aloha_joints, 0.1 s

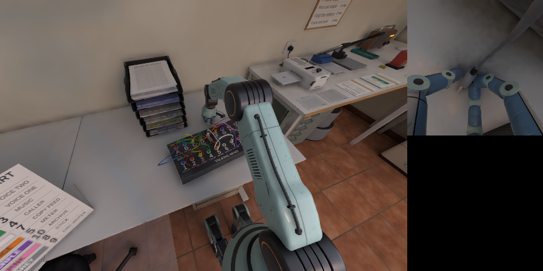R joints 6 47 67 4 47 -108, 637 -56 745, 14 2 -99, -17 99 0, 14, tips 0 -29 147, 6 3 146, -8 4 147. Torso joints 150. Base. Camera 52 185 1394, 58 -21 -79, -34 -94 0
[0.098, 0.816, 1.174, 0.072, 0.814, -1.879, 0.10, 0.000, -0.029, 0.147, 0.006, 0.003, 0.146, -0.008, 0.004, 0.147, 0.150, 0.000, 0.000, 0.000]

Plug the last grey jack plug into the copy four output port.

[0.099, 0.824, 1.173, 0.077, 0.810, -1.884, 0.11, 0.000, -0.030, 0.147, 0.008, 0.006, 0.147, -0.007, 0.004, 0.147, 0.150, 0.000, 0.000, 0.000]
